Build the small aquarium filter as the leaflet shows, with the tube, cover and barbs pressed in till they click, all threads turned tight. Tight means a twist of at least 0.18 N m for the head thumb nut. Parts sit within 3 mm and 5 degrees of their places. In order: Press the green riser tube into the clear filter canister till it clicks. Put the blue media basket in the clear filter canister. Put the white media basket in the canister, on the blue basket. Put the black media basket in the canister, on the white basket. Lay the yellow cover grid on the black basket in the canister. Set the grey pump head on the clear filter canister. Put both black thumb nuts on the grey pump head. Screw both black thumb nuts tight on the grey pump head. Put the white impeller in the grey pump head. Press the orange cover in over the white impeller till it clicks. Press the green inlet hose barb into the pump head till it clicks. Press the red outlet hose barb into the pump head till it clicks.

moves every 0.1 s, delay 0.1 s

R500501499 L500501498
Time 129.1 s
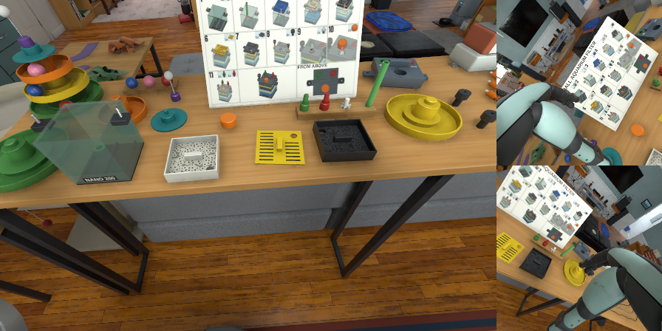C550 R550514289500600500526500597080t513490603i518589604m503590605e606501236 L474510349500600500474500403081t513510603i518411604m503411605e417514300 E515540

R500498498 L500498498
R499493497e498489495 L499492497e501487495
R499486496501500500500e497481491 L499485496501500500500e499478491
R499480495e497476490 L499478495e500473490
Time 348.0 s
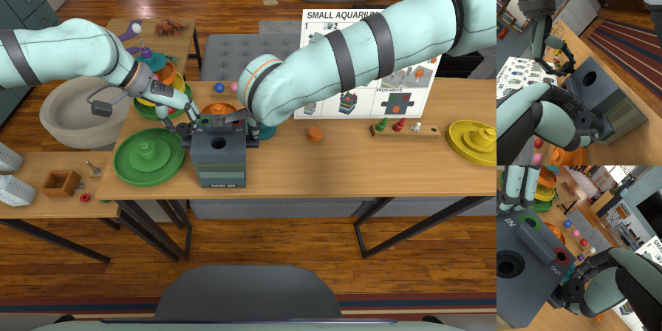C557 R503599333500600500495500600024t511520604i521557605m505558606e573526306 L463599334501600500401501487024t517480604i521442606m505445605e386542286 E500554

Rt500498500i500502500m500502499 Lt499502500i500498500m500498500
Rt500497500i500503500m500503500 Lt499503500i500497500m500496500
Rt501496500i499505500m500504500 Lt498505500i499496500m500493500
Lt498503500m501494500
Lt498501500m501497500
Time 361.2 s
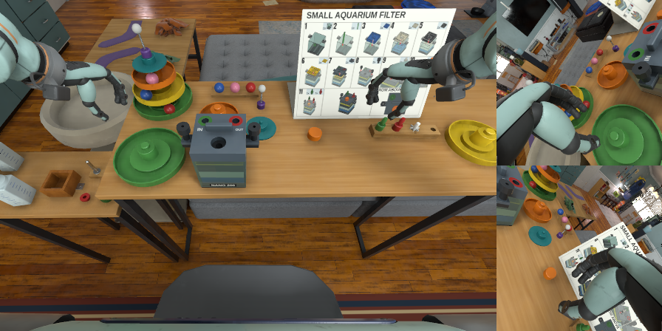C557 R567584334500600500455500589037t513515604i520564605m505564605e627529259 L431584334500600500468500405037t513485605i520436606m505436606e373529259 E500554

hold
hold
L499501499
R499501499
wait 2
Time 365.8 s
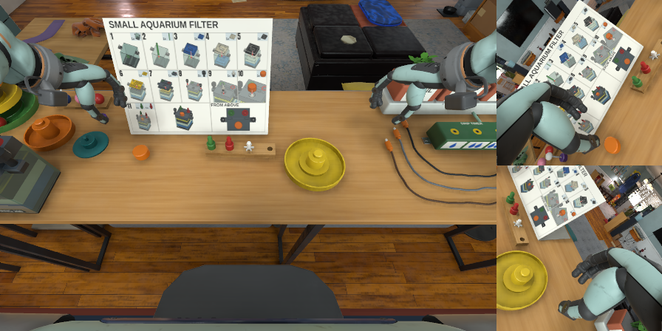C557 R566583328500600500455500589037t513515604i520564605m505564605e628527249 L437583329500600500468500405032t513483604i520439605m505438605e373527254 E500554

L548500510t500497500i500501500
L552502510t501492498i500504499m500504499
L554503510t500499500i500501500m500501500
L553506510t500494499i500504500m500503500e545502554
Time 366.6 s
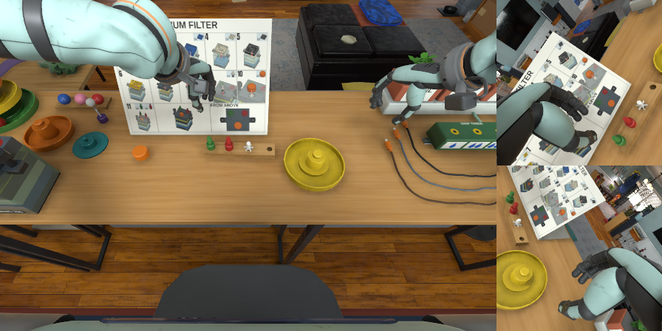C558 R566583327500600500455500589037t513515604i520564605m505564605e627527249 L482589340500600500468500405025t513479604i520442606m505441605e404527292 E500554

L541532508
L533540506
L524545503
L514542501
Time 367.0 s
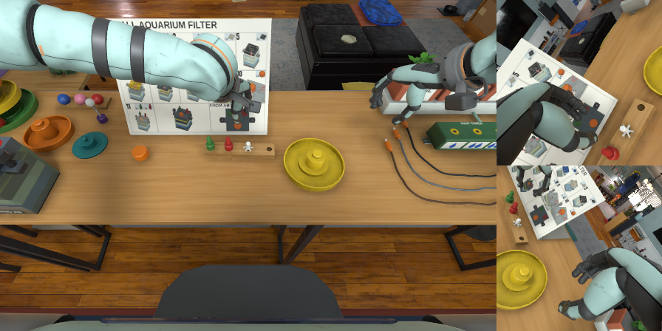C558 R566583327500600500455500589037t513515604i520564605m505564605e627527248 L497605344500600500468500405026t513480605i520441605m505441605e419538301 E500554

L505538499
L500530498
L499521497
L499512497
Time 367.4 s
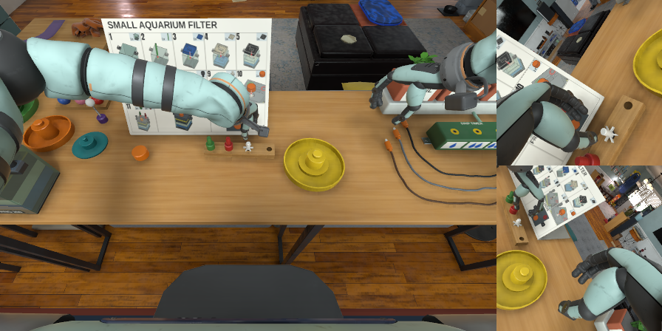C558 R566583327500600500455500589037t513515604i520564605m505564605e627527248 L500618344500600500468500405026t512480605i520441605m505441605e422548303 E500554

hold
hold
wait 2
L498500497
L497500497
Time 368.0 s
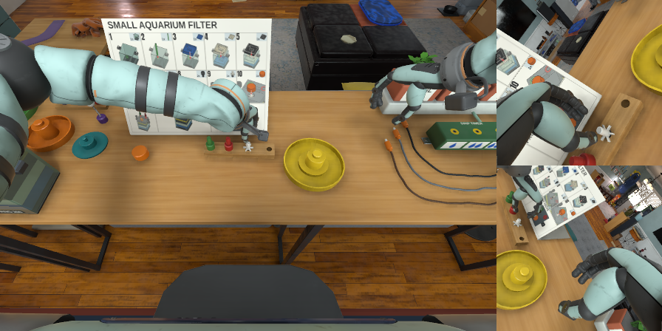C558 R566583327500600500455500589037t513515604i520564605m505564605e627527248 L499619344500600500468500405026t512480605i520441605m505441605e422549303 E500554

hold
hold
hold
L499508497500499501500
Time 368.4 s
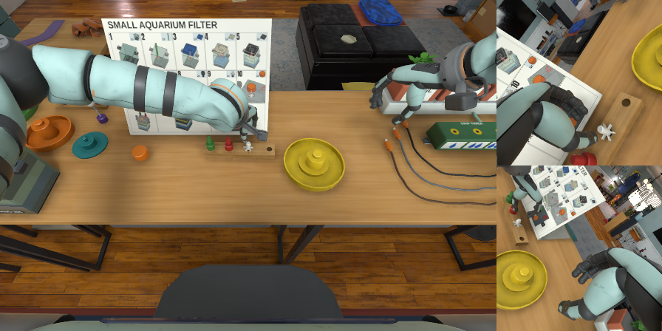C558 R566583327500600500455500589037t513515604i520564605m505564605e627527248 L499619344501600500468500405026t512480605i520441605m505441605e422549303 E500554

L500516497e512512503
L500519497e510515502
L499520497
L498517497
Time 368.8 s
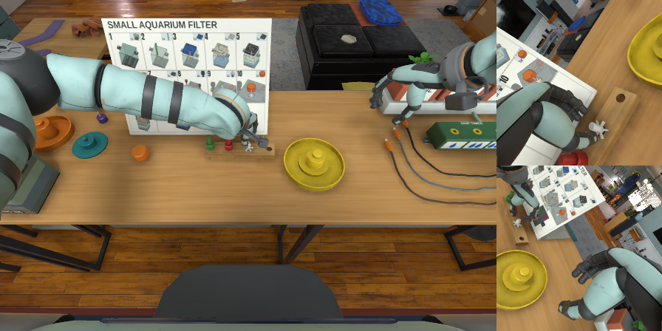C558 R566583327500600500455500589037t513515604i520564605m505564605e627527248 L499627344500600500469500405026t512480605i520441605m505441605e424553303 E500554

L498512497
L499506497
hold
hold
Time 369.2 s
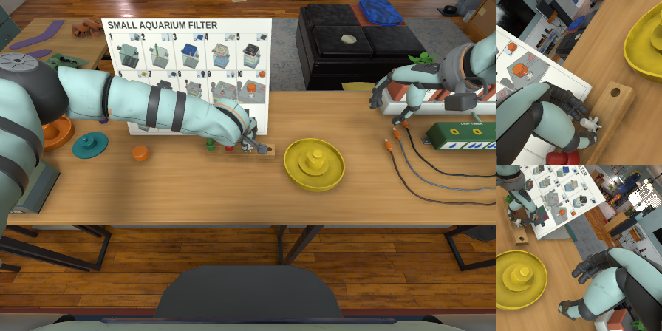C558 R566583327500600500455500589037t513515604i520564605m505564605e627527248 L499630344500600500469500405026t512480605i520441605m505441605e424556303 E500554

hold
Lt500494500i500505500m500505500
hold
Li500505500m500506500
Lt500495500i500505500m500506500
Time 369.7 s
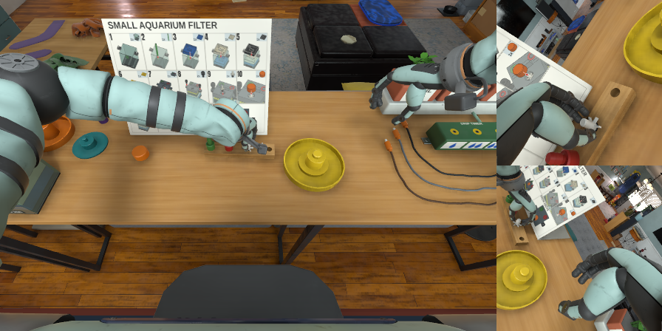C558 R566583327500600500455500589037t513515604i520564605m505564605e627527248 L499630344500600500469500405016t513475605i520446605m505446606e424556303 E500554

L499501497t500496500i500505500m500506500
Lt500496500i500505500m500506500
Lt500495500i500505500m500506500
Lt500495500i500506500m500506500
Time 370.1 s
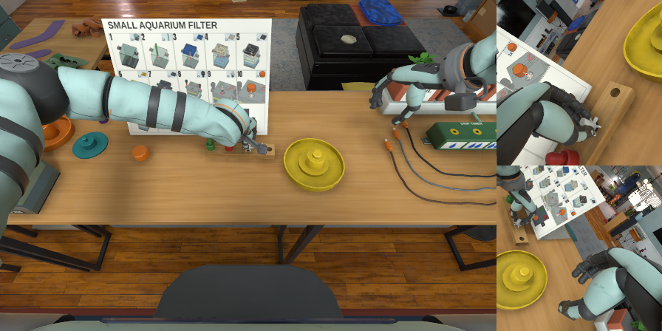C558 R566583327500600500455500589037t513515604i520564605m505564605e627527249 L499630344500600500469500405006t513471605i520452606m505453606e424556303 E500554

Lt500498499i500502499m500501499
Lt501494498i499502499m500502498
hold
L499500497t501493498i499504499m500503499
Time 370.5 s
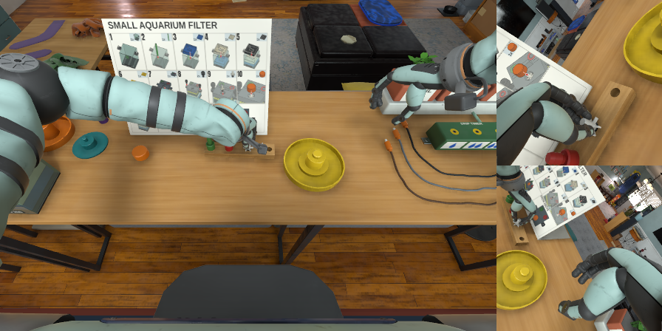C558 R566583327500600500455500589037t513515604i520564605m505564605e627527248 L499630344500600500469500405004t513470605i520452606m505454605e424556303 E500554

L499493497
L499483497
L498474496
L497465496
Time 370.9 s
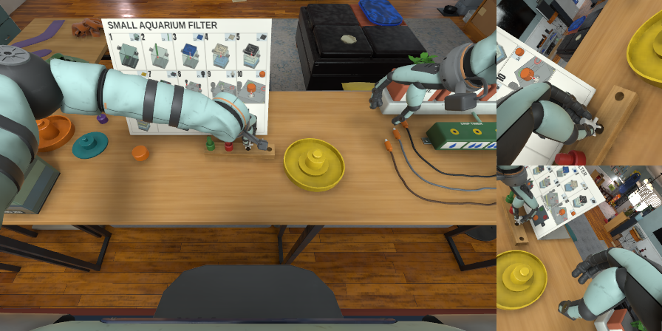C558 R566583327500600500455500589037t513515604i520564605m505564605e627527248 L499623344500600500469500405004t513470605i520453606m505454606e423551303 E500554

L493458496
L487453494e490471495
Re495503519 L480453492500499501500e485470491
L472456490e477474487
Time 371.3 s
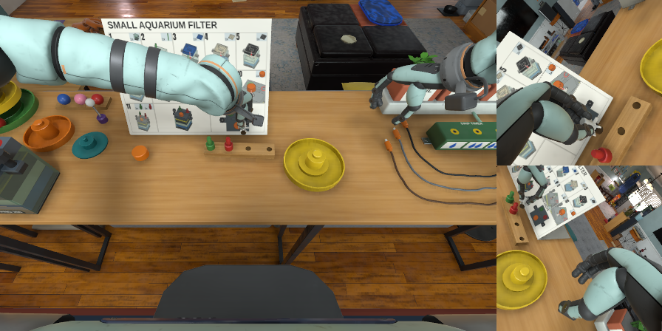C558 R566583327500600500455500589037t513515604i520564605m505564605e627527248 L494603343500600501469501405004t513470605i520453606m505454606e416536300 E500554

L464461488499499500500
L458468486
L454474485500499500500
L451479485
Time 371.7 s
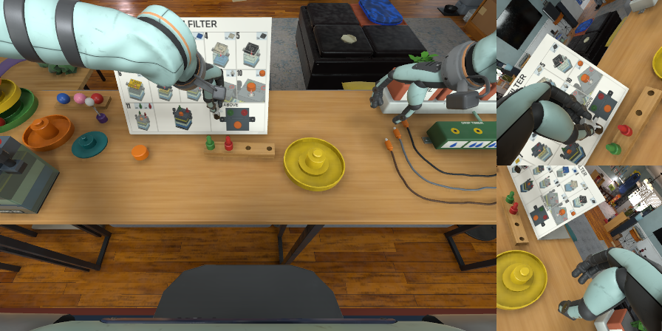C558 R566583327500600500455500589037t513515604i520564605m505564605e627527248 L477587338500600501470501405004t513470605i520453606m505454606e399526288 E500554

L450484485499499501500
L449489484499499501500
L448492484
L448495485499499500500
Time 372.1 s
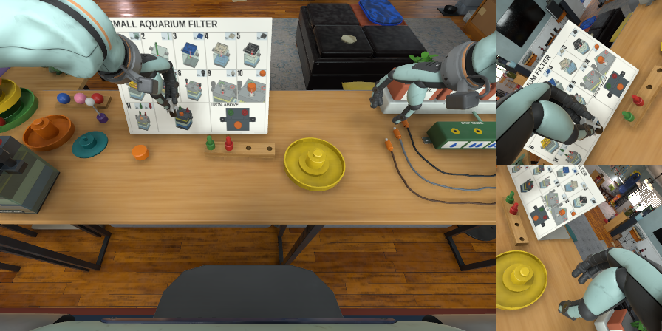C558 R566583327500600500455500589037t513515604i520564605m505564605e628527248 L455581332500600501471501404004t513470605i520453606m505454606e382524270 E500554

L451497486
L458499487500499501500
L467499489500499501500
L476500492
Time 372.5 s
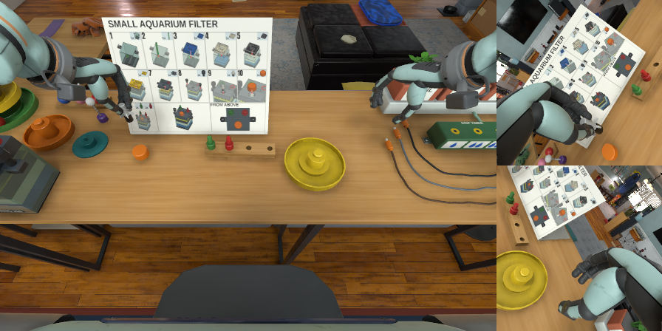C558 R566583328500600500455500589037t513515604i520564605m505564605e628527249 L436580327500600501472501404004t513470605i520453606m505454606e373526252 E500554

L485500495
L494501497
hold
hold
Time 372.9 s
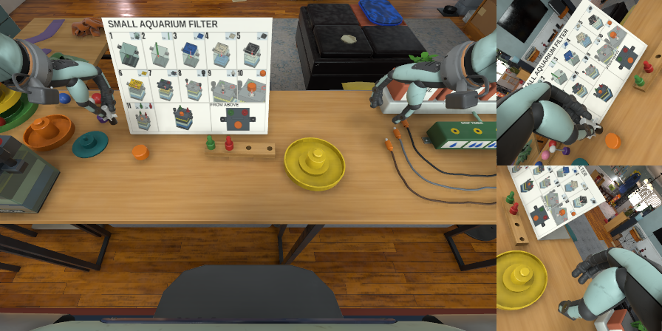C558 R566583328500600500455500589037t513515604i520564605m505564605e628527249 L432580326499600500472500404004t513470605i520453606m505454606e371526248 E500554

hold
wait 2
L501500497
hold
hold
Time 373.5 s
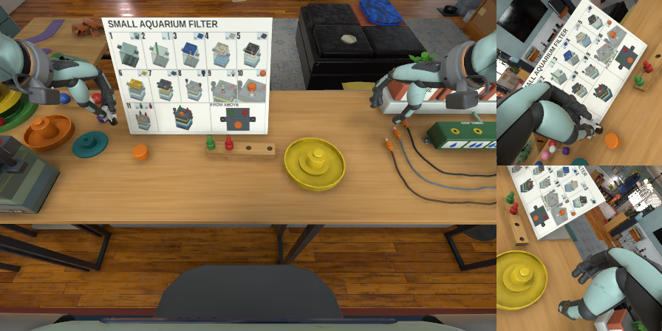C558 R566583328500600500455500589037t513515604i520564605m505564605e628527249 L433580326499600500472500404004t513470605i520453606m505454606e371526248 E500554

hold
B500503500
L500500498 B499513500
B497527500
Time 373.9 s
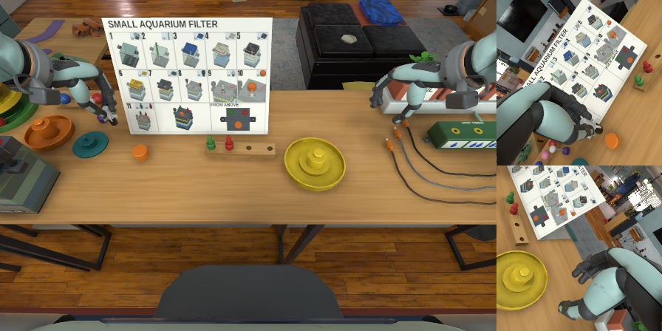C558 R566583328500600500455500589037t513515604i520564605m505564605e625527249 L432580326499600500472500404004t513470605i520453606m505454606e369526248 E500554

B495540501
B494549501
B493556501
R497500498 B492559500
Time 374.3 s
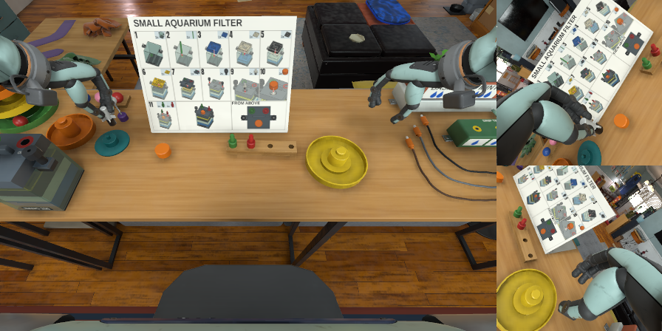C557 R565582328500600500455500589037t513515604i520564605m505564605e628527250 L432580326499600500472500404004t513470605i520453606m505454606e371527248 E500554

B492557501
B492551501
B492543501
B494532500
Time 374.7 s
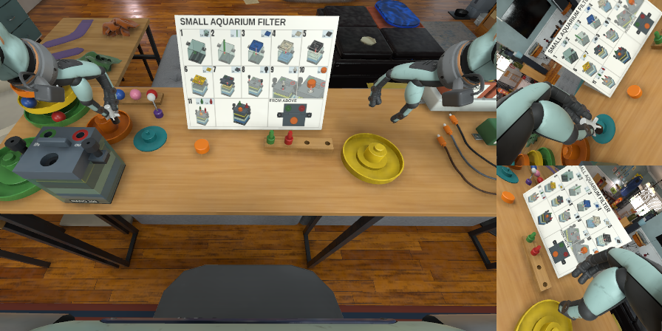C557 R566583330500600500455500589037t513515604i520564605m505564605e628528254 L433581329500600500472500404004t513470605i520453606m505454606e373527254 E500554

B496518500
hold
hold
hold
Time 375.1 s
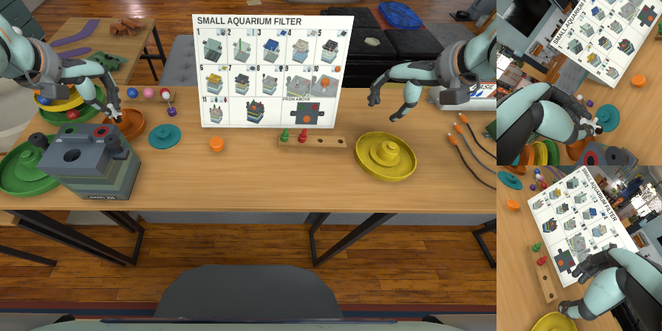C557 R567583332500600500455500589037t513515604i520564605m505564605e628529256 L434581330499600500472500404004t513470605i520453606m505454606e373528256 E500554

hold
hold
hold
hold
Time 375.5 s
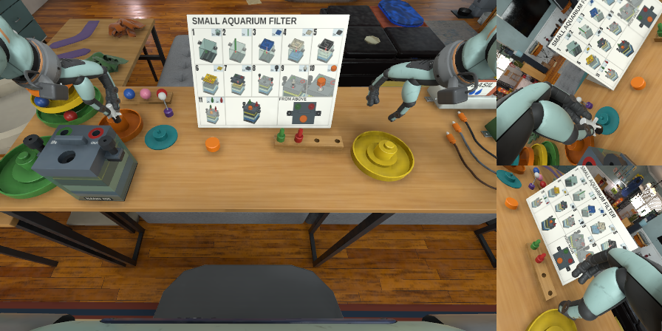C557 R566583331500600500455500589037t513515604i520564605m505564605e627529256 L433581330499600500472500404004t513470605i520453606m505454606e372528255 E500554

hold
hold
hold
L489498493
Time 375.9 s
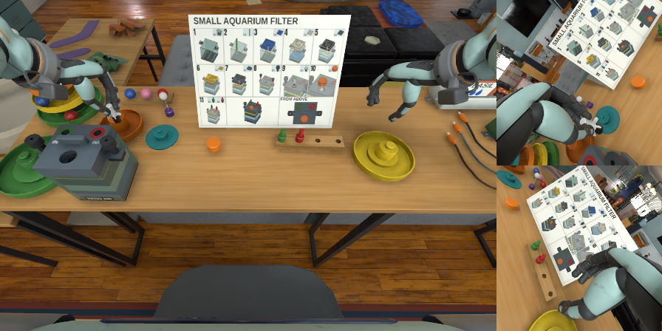C557 R566583331500600500455500589037t513515604i520564605m505564605e627529256 L433581330499600500472500404004t513470605i520453606m505454606e372528255 E500554

L476496486
L466491480501500499500
L460487477501500498500
L457489476501500498500
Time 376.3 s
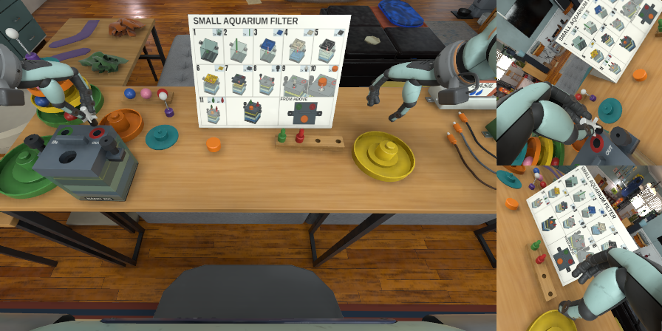C557 R566583331500600500455500589037t513515604i520564605m505564605e627529256 L419577322501600502472502404004t513470605i520453606m505454606e369528238 E500554

L459496477501500499500
L470511483501500499500
L483524490
L492525496
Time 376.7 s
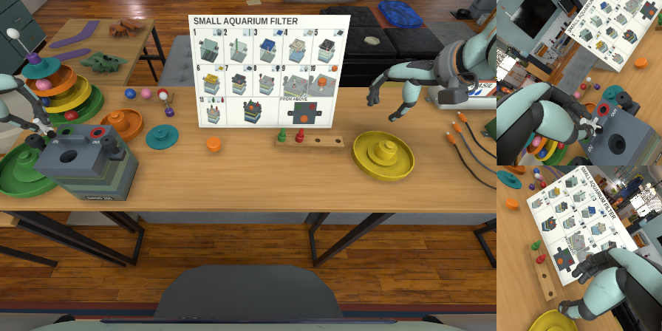C557 R566583332500600500455500589037t513515604i520564605m505564605e627529256 L406580316503600503472504404004t513470605i520453606m505454606e370529224 E500554

L498520499
L500511499
hold
hold
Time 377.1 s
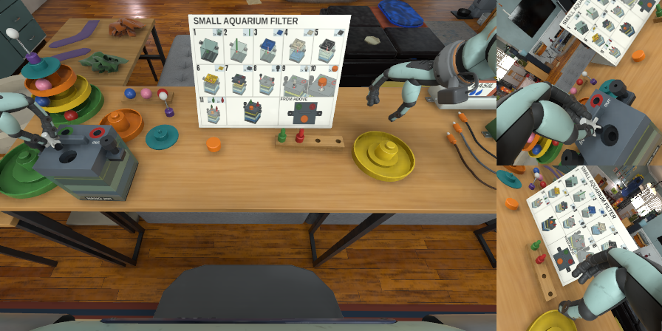C557 R566583331500600500455500589037t513515604i520564605m505564605e627529256 L406585315503600503472504404004t513470605i520453606m505454606e369528224 E500554

hold
L500501498501500500500
L499502497
L499504498
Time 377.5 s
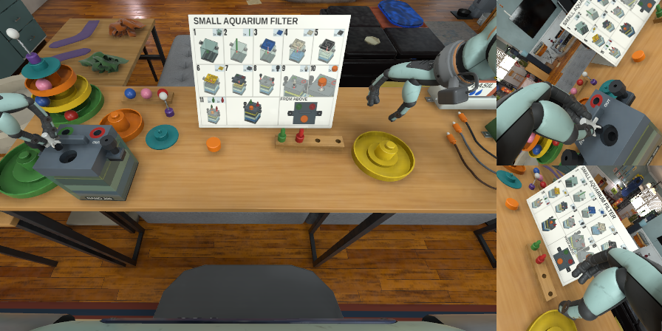C557 R566583332500600500455500589037t513515604i520564605m505564605e627529256 L406585315503600504472504404004t513470605i520453606m505454606e370528223 E500554

L499506498
L499507498
L500506499
L500506499
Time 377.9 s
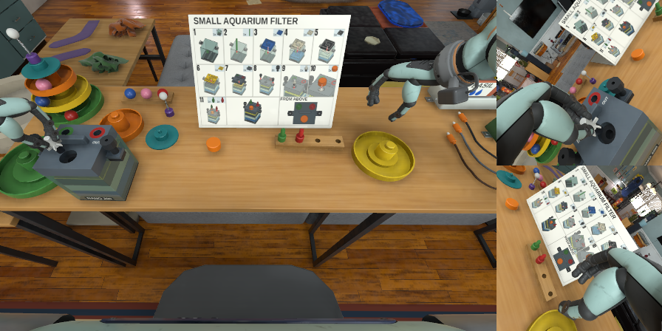C557 R566583332500600500455500589037t513515604i520564605m505564605e627529256 L405588315502600504472504404004t513470605i520453606m505454606e369528224 E500554

L500506498
L500506498
L500506499
L500506499
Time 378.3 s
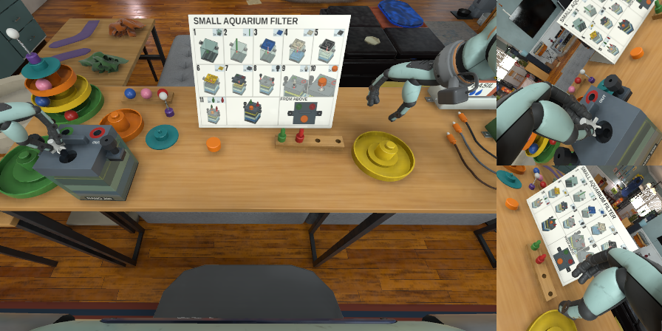C557 R566583332500600500455500589037t513515604i520564605m505564605e627529256 L406590315503600504472504404004t513470605i520453606m505454606e369529224 E500554

L499506499
L499506498
L500506498
L500506499
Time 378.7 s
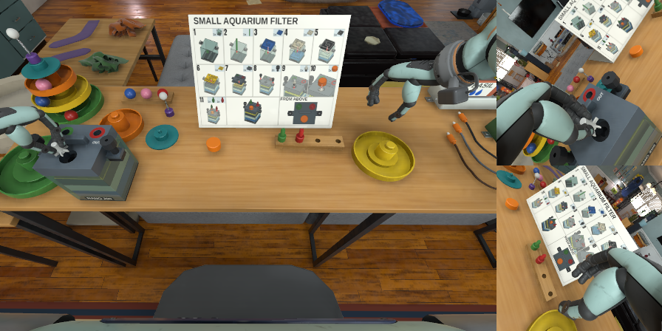C557 R566583332500600500455500589037t513515604i520564605m505564605e627529256 L405593315502600504472504404004t513470605i520453606m505454606e369529225 E500554

L500506499
L500506499
L500507498
L499507498
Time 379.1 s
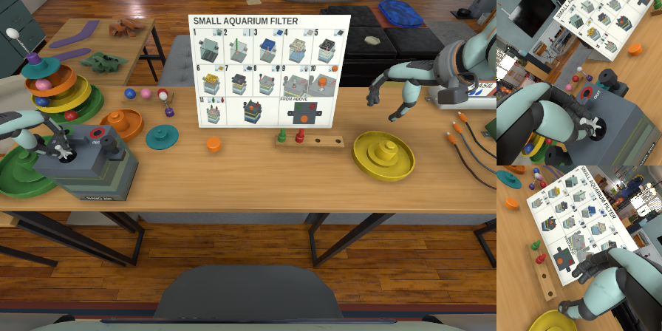C557 R566583332500600500455500589037t513515604i520564605m505564605e627529256 L405595315502600504472504404004t513470605i520453606m505454606e369529226 E500554

L499506498
L500506499
L500506499
L500506499
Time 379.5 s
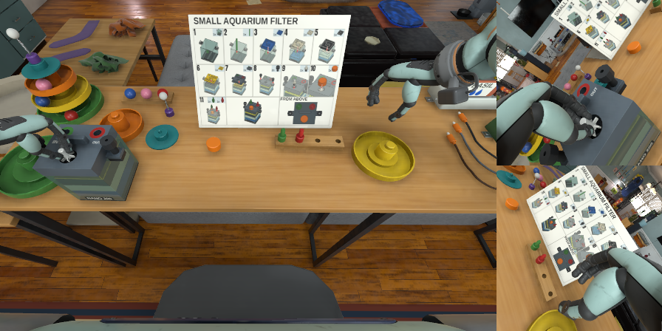C557 R566583332500600500455500589037t513515604i520564605m505564605e627529256 L405597315502600504472504404004t513470605i520453606m505454606e369529227 E500554

L500506499
hold
hold
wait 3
L499501499
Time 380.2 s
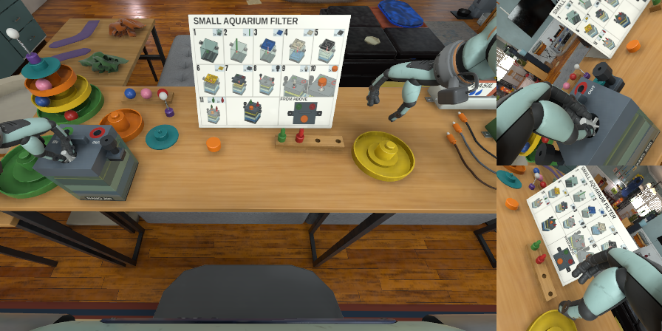C557 R566583331500600500455500589037t513515604i520564605m505564605e627529256 L405599315503600504472504404004t513470605i520453606m505454606e369529228 E500554

hold
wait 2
Lt500497499i499502499m500501499
Lt500501500i500501500m500501500
Li500499500m500499500
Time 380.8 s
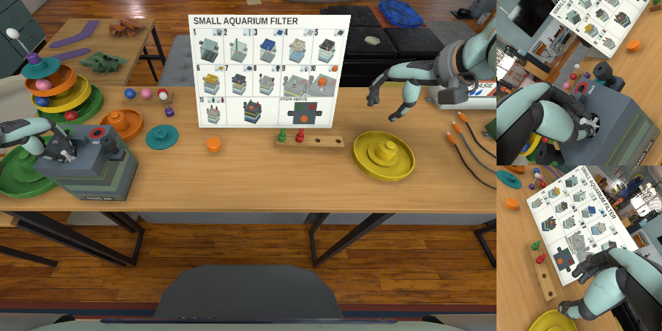C557 R566583331500600500455500589037t513515604i520564605m505564605e627529256 L405599315503600504472504404004t513470605i520453606m505454606e369529228 E500554

Lt500501500i500498500m500498500
Lt500502500i500497500m500497500
Lt500503500i500497500m500497500
Lt500506500i500493500m500491500
